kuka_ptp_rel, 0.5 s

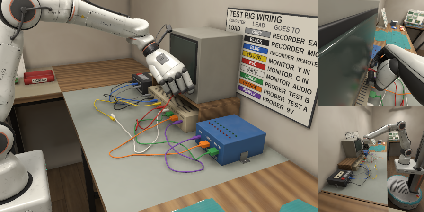R joints -18 17 92 -70 78 114, 717 34 149, 47 1 -88, 0 -100 -1, 2, tips 21 50 154, 26 84 158, 9 63 92, -14 60 82, -31 58 75. Torso joints 404. Base. Camera 213 -801 519, 39 83 -40, 91 -42 0

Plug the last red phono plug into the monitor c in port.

PTP_REL {A1 -0.19, A2 -1.13, A3 1.16, A4 0.63, A5 0.90, A6 -1.20}
SET_thumb({thumb_x 1.1, thumb_y -0.1, thumb_z 0.0})
SET_middle({middle_x -0.6, middle_y 0.2, middle_z 7.7})
SET_ring({ring_x 0.2, ring_y -1.2, ring_z 8.0})
SET_little({little_x 0.2, little_y -1.1, little_z 5.2})
